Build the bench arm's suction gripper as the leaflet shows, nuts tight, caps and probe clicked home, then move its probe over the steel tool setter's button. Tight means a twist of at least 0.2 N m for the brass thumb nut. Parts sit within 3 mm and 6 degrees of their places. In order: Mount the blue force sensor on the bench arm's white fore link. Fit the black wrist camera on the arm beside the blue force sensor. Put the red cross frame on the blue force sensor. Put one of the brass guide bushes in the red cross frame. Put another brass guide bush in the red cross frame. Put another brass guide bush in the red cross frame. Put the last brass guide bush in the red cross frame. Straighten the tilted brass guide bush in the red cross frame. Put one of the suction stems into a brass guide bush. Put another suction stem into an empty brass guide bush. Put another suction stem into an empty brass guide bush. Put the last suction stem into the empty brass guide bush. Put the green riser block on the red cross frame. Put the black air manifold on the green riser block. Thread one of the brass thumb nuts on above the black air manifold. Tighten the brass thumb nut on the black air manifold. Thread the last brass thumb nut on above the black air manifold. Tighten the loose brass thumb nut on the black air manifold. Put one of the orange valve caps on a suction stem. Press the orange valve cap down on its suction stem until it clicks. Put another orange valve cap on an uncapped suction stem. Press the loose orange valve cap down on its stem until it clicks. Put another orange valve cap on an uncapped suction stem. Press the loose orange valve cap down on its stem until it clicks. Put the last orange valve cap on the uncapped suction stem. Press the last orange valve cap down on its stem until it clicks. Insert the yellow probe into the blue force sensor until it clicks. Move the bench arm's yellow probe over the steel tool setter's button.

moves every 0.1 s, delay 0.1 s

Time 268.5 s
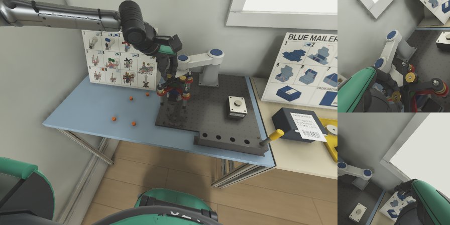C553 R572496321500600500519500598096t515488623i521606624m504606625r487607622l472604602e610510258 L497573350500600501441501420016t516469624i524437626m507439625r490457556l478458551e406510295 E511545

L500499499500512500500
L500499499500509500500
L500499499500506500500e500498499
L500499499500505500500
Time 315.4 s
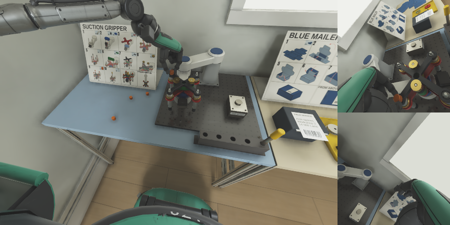C553 R572495321500600500519500598096t515488623i521606624m504606625r487607622l472604602e610509258 L501571356501600501405501468004t515468624i516441625m506456572r490460563l479461557e410518300 E511545

L500496500t502486496m500500497r500500497l501500498
Lm500500497l500500498
Lm500500497r500500497l500500498
Lm500500497r500499497l500500498
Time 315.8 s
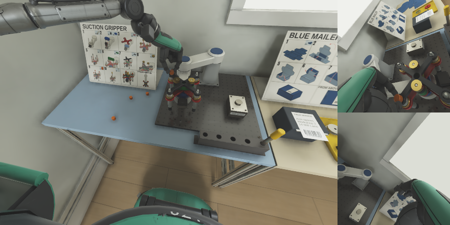C553 R572495321500600500519500598096t515488623i521606624m504606625r487607622l472604602e610509258 L501571356501600501405501468004t515468624i516442625m506456569r490460561l479461555e410518300 E511545

hold
Lt501489497i502510497m500500498l500500499
L500498499t500496499i500503499m500500501r500501501
Lt500501500i500499500l500500501
Lt500501500i500499500
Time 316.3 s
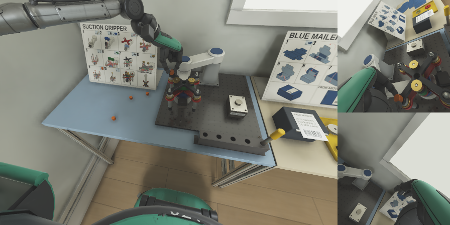C553 R572495321500600500519500598096t515488623i521606624m504606625r487607622l472604602e610509258 L501571356501600501405501468006t515469624i516440625m506456567r490460559l479461553e410518300 E511545

L500497499t500502500i500498500
L500490500t500502500
L498483501t500505500i499493500m500500501r500500501l500500501
L487483507t500511500i499488500m500501503r500500503l500500502e495495496
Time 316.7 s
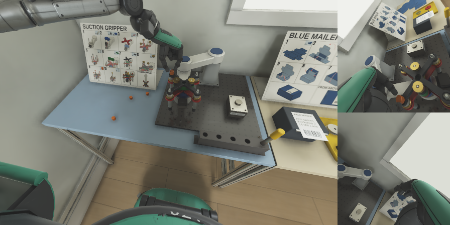C553 R572495321500600500519500598096t515488623i521606624m504606625r487607622l472604602e610509259 L501567356501600501405501468010t515472624i516438625m506456568r490460560l478461554e409517300 E511545

L473489514t500509500i499488500m500501504r500499503l501501503e491498494
L462498521r500499503e488506494
L457508523i500497500m500500502r500499503e488511495
L457518523m500500502r500500502l500500502e489512495
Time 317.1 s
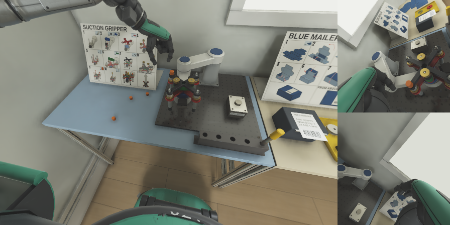C553 R572495321500600500519500598096t515488623i521606624m504606625r487607622l472604602e610509259 L486566364501600501405501468024t515480624i515426625m506457572r490459563l479462557e405519298 E511545

L461523522r500500502
L467532518m500499502
L473541515r500500501l500499501
L480546511
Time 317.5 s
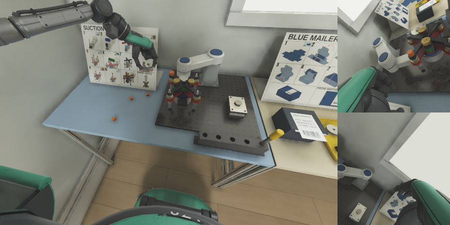C553 R572496321500600500519500598096t515488623i521606624m504606625r487607622l472604602e610510259 L472580372501600500405501468025t515481624i515426626m507456574r490460565l479461559e402526297 E511545

L486549508e501517502
L491549505
L494547503
L497541501
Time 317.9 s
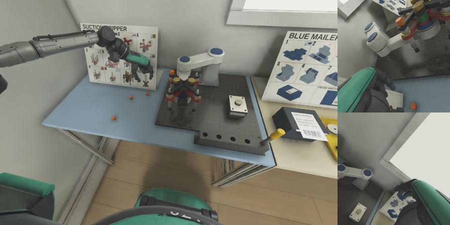C553 R572495321500600500519500598096t515488623i521606624m504606625r487607622l472604602e610509258 L467600374501600500405501468025t515481624i515426626m507456574r490460566l479461559e404534298 E511545

L498535501
L499528500
L500522500e504506501
L500512500
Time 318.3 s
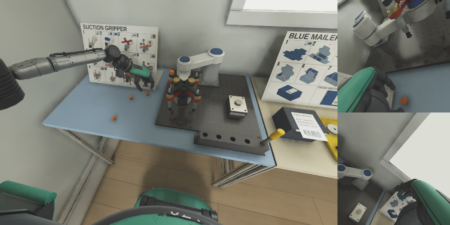C553 R572495321500600500519500598096t515488623i521606624m504606625r487607622l472604602e610509259 L467613375501600501405501468025t515481624i515426626m507456574r490460566l479461559e406539299 E511545

hold
hold
hold
L499503500500499501500t500497500i500503500
L500508500t500495500i500506500
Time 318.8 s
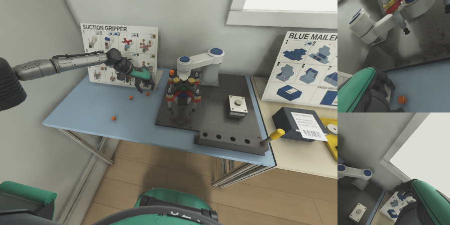C553 R572495321500600500519500598096t515488623i521606624m504606625r487607622l472604602e610509259 L467614375501600501405501468025t515481624i515426626m507456574r490460566l479461559e406539299 E511545

L500511499
L500510499t500496500i500506500
L500506500t500496500i500506500
L500504500i500506500
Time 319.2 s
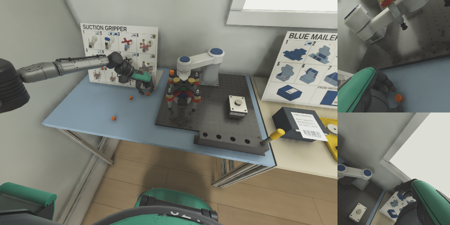C553 R572495321500600500519500598096t515488623i521606624m504606625r487607622l472604602e610509259 L467618374500600501406500467016t515476624i515432626m507456574r490460566l479461559e407541300 E511545

Lt500496500i500506500
Lt500496500i500506500
Lt500496500i501506500
Lt500496500i501506500
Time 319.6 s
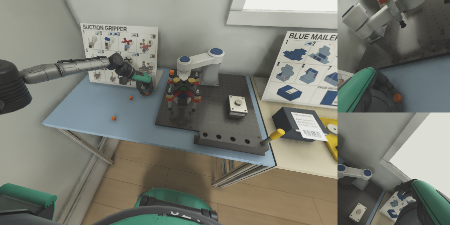C553 R572495321500600500519500598096t515488623i521606624m504606625r487607622l472604602e610509259 L467619374500600501406500467009t515472624i515439626m507456574r490460566l479461559e407542300 E511545

Lt501500500
Lt501495499i501506498m500500499
Lt501490497i502510496m500500497r500500497l500500497
Lt501485496i502512495l501500497
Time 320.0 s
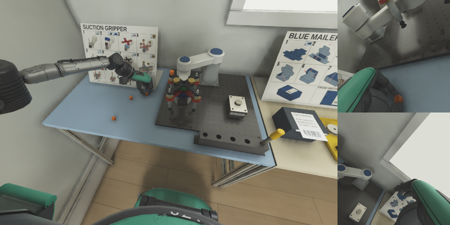C553 R572495321500600500519500598096t515488623i521606624m504606625r487607622l472604602e610509259 L467619375500600501406500467006t515471625i516443626m507456574r490460566l479461559e407542300 E511545

Lt501486496m500500497
Lt501486496i502513496m500500497r500500497l501499498
L500498500m500500497l500500498
L500490500m500500497r500500497l500500498
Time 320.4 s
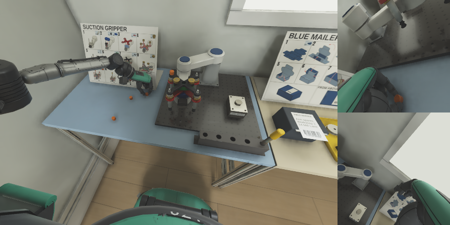C553 R572495321500600500519500598096t515488623i521606624m504606625r487607622l472604602e610509259 L467619375500600501406500467005t515469624i517443626m507456570r491460562l479460556e407541300 E511545

L501480499m500500497r500500497l500500498
L502467499
L503457499i501513495m500500497r499499497l500499498
L506451498e494477497
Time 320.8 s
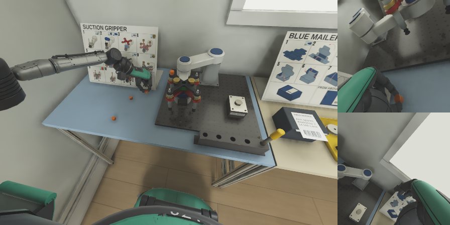C553 R572495321500600500519500598096t515488623i521606624m504606625r487607622l472604602e610509259 L467608374500600501406500467005t515469624i517443626m507456567r491460559l479460553e404536298 E511545

L511450496m500500497l500499498e496475497
L516449494e499477499
L520451492m500499498r500499499l500499499e501481500
L526454491e505482502
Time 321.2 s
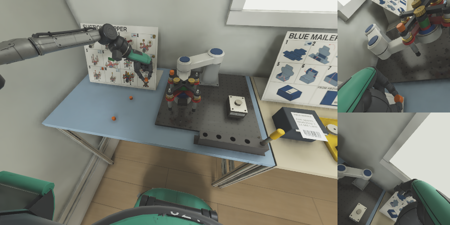C553 R572495321500600500519500598096t515488623i521606624m504606625r487607622l472604602e610510259 L472587372500600501406500467005t515469624i516443626m507456564r490459557l478459551e403527298 E511545

L531459489e508482503
L536463487e512482505
L540469485e515482506
L544475483e518483507
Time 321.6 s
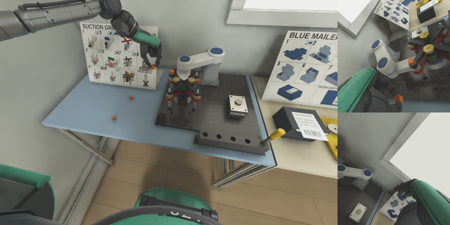C553 R572495321500600500519500598096t515488623i521606624m504606625r487607622l472604602e610509259 L484572368500600501406500467005t515469624i516443626m507455563r490458556l478458551e406521299 E511545

L546479483e521485508
L547481483e522487508
L547483483e525488508
L546486483e526488507
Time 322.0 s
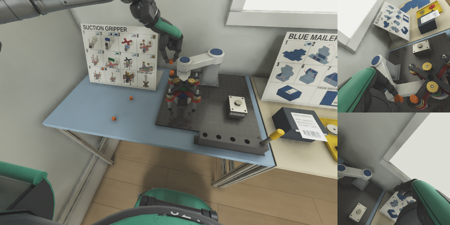C553 R572495321500600500519500598096t515488623i521606624m504606625r487607622l472604602e610510259 L506562360500600501406500467005t515469624i516443626m507455563r490458556l478458551e418513303 E511545

L544490484e528489507
L535503487e522496506
L525515490500500499500e515502505
L513521494e508505504
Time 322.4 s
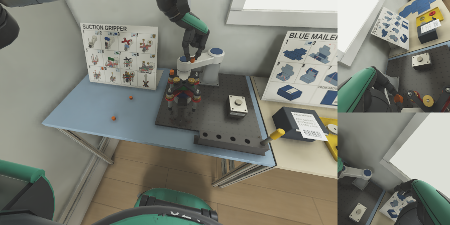C553 R572495321500600500519500598096t515488623i521606624m504606625r487607622l472604602e610509259 L521559355500600501406500467005t515469624i516443626m507455563r490458556l478458551e426510305 E511545

L505519498e503504502
L500511500e500503501
hold
hold
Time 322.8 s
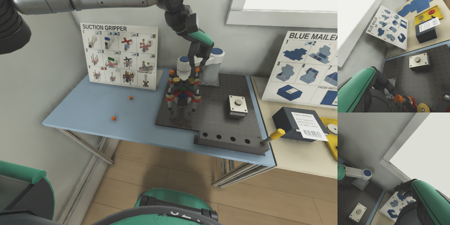C553 R572495321500600500519500598096t515488623i521606624m504606625r487607622l472604602e610509259 L525567353501600500406501467005t515469624i516443626m507455563r490458556l478458551e428512306 E511545

hold
L501502501501500500500
L502504502
L502505501
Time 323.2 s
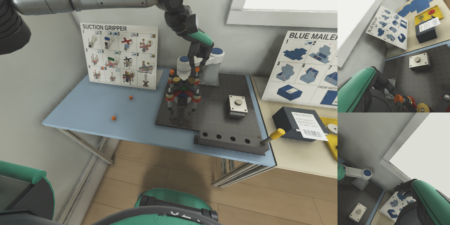C553 R572495321500600500519500598096t515488623i521606624m504606625r487607622l472604602e610509259 L525567354501600501406501467005t515469624i516443626m507455563r490458556l478458551e429512306 E511545

L501505500500500501500
L500505499
L500504500
L500504500
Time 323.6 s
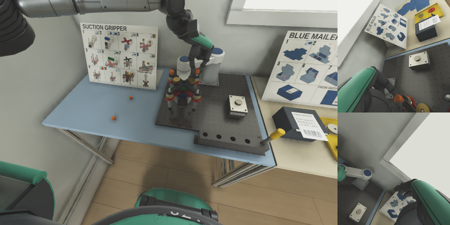C553 R572495321500600500519500598096t515488623i521606624m504606625r487607622l472604602e610509259 L525569354500600501406500467005t515469624i516443626m507455563r490458556l478458551e429513307 E511545

L500504500
hold
hold
hold
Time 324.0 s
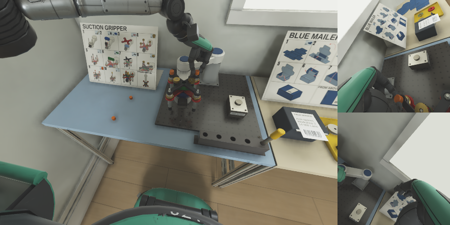C553 R572495321500600500519500598096t515488623i521606624m504606625r487607622l472604602e610509259 L525571354500600501406500467005t515469624i516443626m507455563r490458556l478458551e429513307 E511545

Lt501493498i501506498
L500500500t501500500i500501500
L499498499t500501500i500499500
L499496499t500502500i500499500
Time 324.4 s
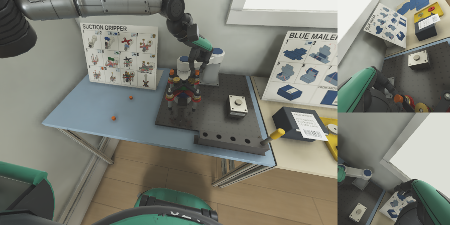C553 R572495321500600500519500598096t515488623i521606624m504606625r487607622l472604602e610509259 L525571354500600501406500467008t515471624i516442626m507455563r490458556l478458551e429513307 E511545

L499493499500500499500t500502500i500498500
L499492498t500502500i500497500
L498492498t500504500i499492499m500502503r500501504l501502502
L498494499t500502500i499494499m500501503l501502503
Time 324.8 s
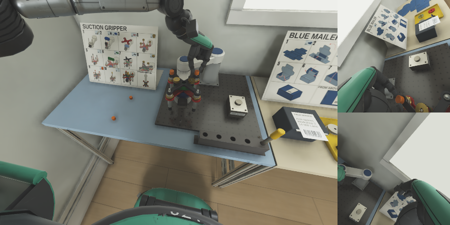C553 R572495321500600500519500598096t515488623i521606624m504606625r487607622l472604602e610509259 L525568353501600501406501467012t515473624i516438626m507455563r490458557l478459552e428513306 E511545

Lt500499500m500501508r500503504l501502506
L500499500t500497500m500499505r500501505
Lm500500503l500501503
Lm499500502r500499503l500500502
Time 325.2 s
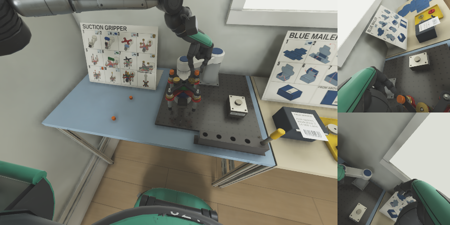C553 R572495321500600500519500598096t515488623i521606624m504606625r487607622l472604602e610509259 L525567353501600501406501467013t515473624i515434625m507456570r490461562l479461557e428512306 E511545

Lt500497500i500502500m499501505r500499503l500500502
L500499500499500499500t500495500i501504500
Lm500500503
Lt499495500i500504500
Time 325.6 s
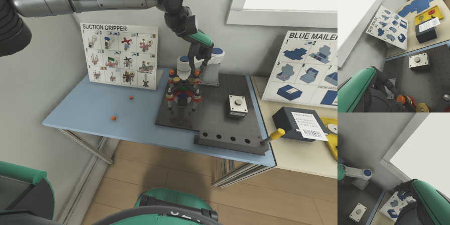C553 R572495321500600500519500598096t515488623i521606624m504606625r487607622l472604602e610509259 L525567353501600500406501467006t515468624i516437625m506457574r490460566l479461559e428513306 E511545

Lt500495500i500504500
Li500504500
L500501500t500495500i500505500
L500503500t500495500i500505500
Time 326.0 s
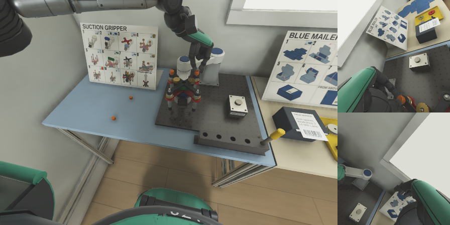C553 R572495321500600500519500598096t515488623i521606624m504606625r487607622l472604602e610509259 L525567353501600500406501467000t515463625i516442625m506457574r490460566l479461559e428513306 E511545

L500505499t500495500i501505500
L500506499t500495500i501505500
L500508500t500498500i501504500
L500511500t500492497i501507497m500500499r500500499
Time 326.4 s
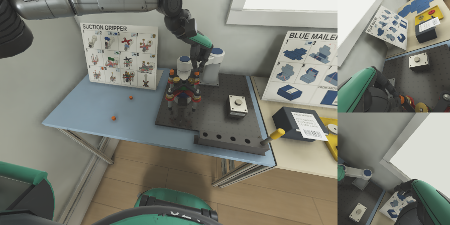C553 R572495321500600500519500598096t515488623i521606624m504606625r487607622l472604602e610509259 L525568354502600501406502467000t515459625i517446626m506457574r490460566l479461559e428514307 E511545

L499514500t501485494i502514494m500500497r500500497l500500497
L499515500t502480492i503518492l501500497
L499516501m500500497r500500497
L500516500m500500497r500500497l501499498
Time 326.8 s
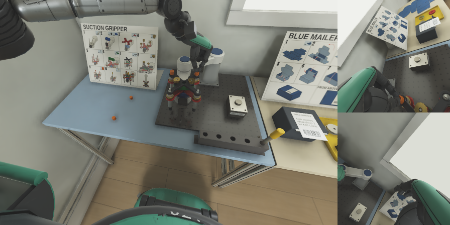C553 R572495321500600500519500598096t515488623i521606624m504606625r487607622l472604602e610509259 L525569354503600501406503467000t515459625i517447626m506457571r490460563l479461557e428514307 E511545

L500515500m500500497l501499498
L500511500m500500497r500500497l500500498
L500506500m500500497r500500497l500500498e501499500
L500501500e500497499
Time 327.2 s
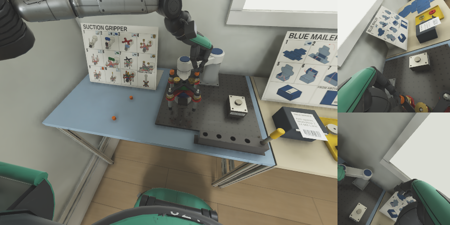C553 R572495321500600500519500598096t515488623i521606624m504606625r487607622l472604602e610509259 L525569354502600501406502467000t515459625i518447626m506457568r490460560l479460554e428514307 E511545

L500497499m500500497r500499497l500499498e501495499
L500497499
hold
Lt502483493i502516493m500499498r499499499l500499499
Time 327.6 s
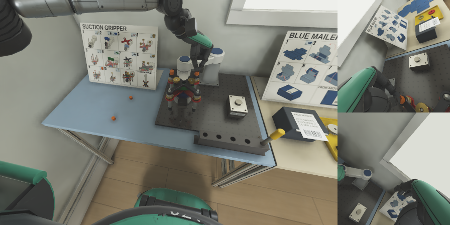C553 R572495321500600500519500598096t515488623i521606624m504606625r487607622l472604602e610509258 L525568353501600500406501467000t514457624i518448625m506457565r490459557l479459552e428513306 E511545

Li502517493
hold
L500499500t502491496i501510495m500500502r500500502l500501501
L500498500t502505500i500497499m500501507r500501504l501502503
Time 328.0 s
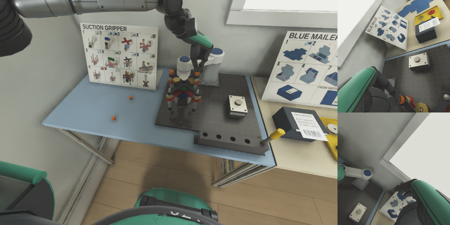C553 R572495321500600500519500598096t515488623i521606624m504606625r487607622l472604602e610509258 L525568353501600500406501467000t514457624i516448625m506456564r490458557l478459552e428513306 E511545

Lt501514500i498488500m500501506r500501508l501502505
Lt501514501i498487501m500500508
L500501500m500500505
L500503500r500500502l500500502
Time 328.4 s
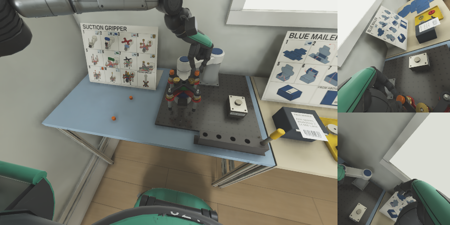C553 R572495321500600500519500598096t515488623i521606624m504606625r487607622l472604602e610509259 L525568353501600500406501467009t515470625i515436626m506456573r490459564l479461557e428513306 E511545

L500506500i500499500
L500508499l500500502
L500508499r500500501l500500502
L500506500
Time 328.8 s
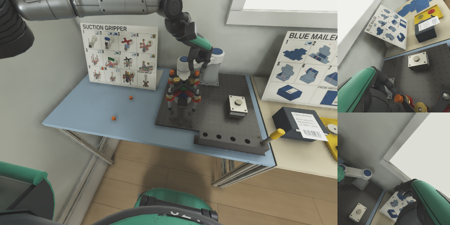C553 R572495321500600500519500598096t515488623i521606624m504606625r487607622l472604602e610509259 L525570353501600500406501467011t515472625i515435626m506457574r490459565l478461558e428514307 E511545

hold
hold
hold
Lt500493500i501506500
L499499500
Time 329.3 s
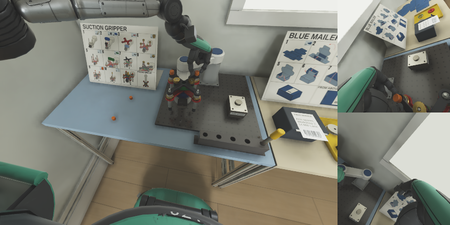C553 R572495321500600500519500598096t515488623i521606624m504606625r487607622l472604602e610509259 L525571353501600500406501467011t515472625i515435626m506457574r490459566l478461560e428514307 E511545

Lt500493500i501506500
Lt500497499i500503499
Lt501492497i501508497m500500499r500500499l501500499
Lt501487495i502513495m500500497r500500497l501500497
Lt501484495i502515495
L500498500m500500497r500500497l501500497
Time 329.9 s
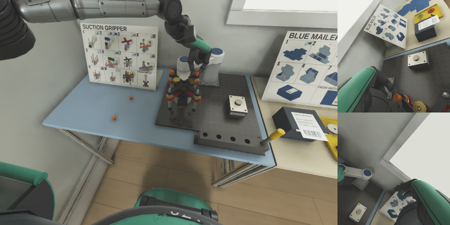C553 R572495321500600500519500598096t515488623i521606624m504606625r487607622l472604602e610509259 L525571353501600500406501467004t515467624i516440625m506456572r490459564l479461558e428514307 E511545

L500497499m500500497r500500497l501500498
Lm500500497l501499498
L500497500m500500497r500500497l500500498
hold
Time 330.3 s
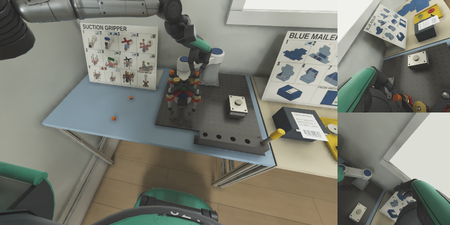C553 R572495321500600500519500598096t515488623i521606624m504606625r487607622l472604602e610509258 L525571353501600500406501467003t515466625i516440626m506456569r490460561l479460555e428514307 E511545

Lm500500497r500499497l500500498
hold
Lt501489496i502511496r500500498
L500498499t500496499i500504499m500500501r500501501
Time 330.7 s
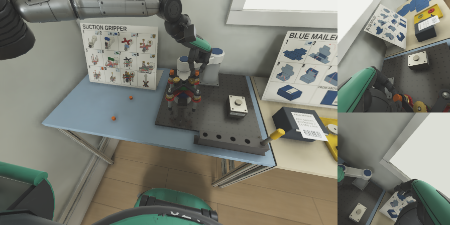C553 R572495321500600500519500598096t515488623i521606624m504606625r487607622l472604602e610509258 L525571353501600500406501467004t515467625i516440626m507456566r490459558l479460553e428514307 E511545

L500499499t500501500i500499500m500500502l500500501
L500498500t500501500
L500496500t500501500i500498500
L500490499t500502500i500498500
L497483500t500505500i499495500m500500501r500500501l500500501
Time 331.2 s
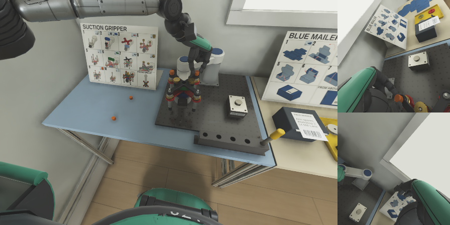C553 R572495321500600500519500598096t515488623i521606624m504606625r487607622l472604602e610509259 L525569353502600500406502467007t515469625i516438626m507456568r490460559l478460554e428514307 E511545

L484481502t500510500i499490500m500501503r500500503l500500503
L469484505t500511500i499489500m500501504r500500504e478495491
L457492507i500492500r500500504l500500503
L450500509m500500502
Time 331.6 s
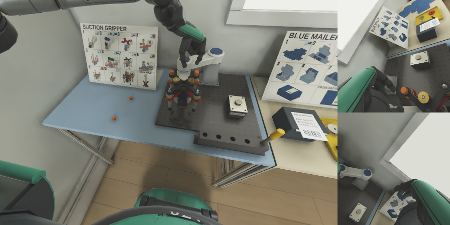C553 R572495321500600500519500598096t515488623i521606624m504606625r487607622l472604602e610509259 L514563355502600501406502467023t515480625i515427626m507457571r490460563l478460557e419512304 E511545

L447506509m500500502r500500502l500500502
L448507510m500499503r500500502e468509486
L448507510500501501500
L448506509l501500501
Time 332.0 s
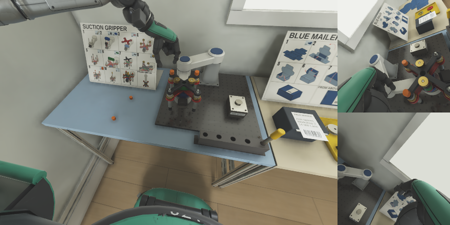C553 R572495321500600500519500598096t515488623i521606624m504606625r487607622l472604602e610509258 L494565359502600501406502467025t515481625i515425626m507457574r490460566l478460558e408516299 E511545

L448508509t500499500
L449511509e479509485
L450517509e482509486
L453521509e485510488
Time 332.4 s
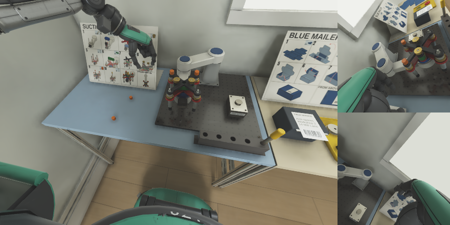C553 R572495321500600500519500598096t515488623i521606624m504606625r487607622l472604602e610509259 L472569363501600501405502468025t515481625i515425626m507456574r490460566l479460559e398521292 E511545

L456528508
L461533507
L466539506
L473543505
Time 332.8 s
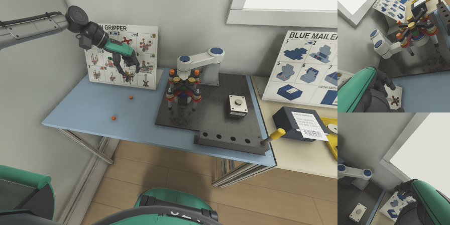C553 R572495321500600500519500598096t515488623i521606624m504606625r487607622l472604602e610509259 L453584366501600501405501468025t515481625i515425626m507456574r490460566l479460559e391527287 E511545

L480546503
L486547502e502512502
L492543501
L495536501
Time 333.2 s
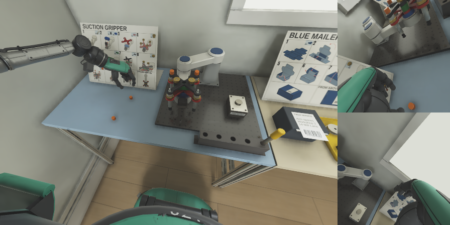C553 R572495321500600500519500598096t515488623i521606624m504606625r487607622l472604602e610509259 L446601367501600500405501468025t515481625i515425626m507456574r490460566l479460559e391532287 E511545

L498529500
L500521500
L500512499
hold
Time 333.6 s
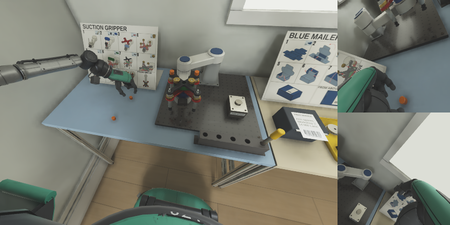C553 R572495321500600500519500598096t515488623i521606624m504606625r487607622l472604602e610509258 L445613368501600501405501468025t515481625i515425626m507456574r490460566l479460559e393537289 E511545

hold
hold
hold
L500504500t500496500i500504500
L500508500t500494500i500507500
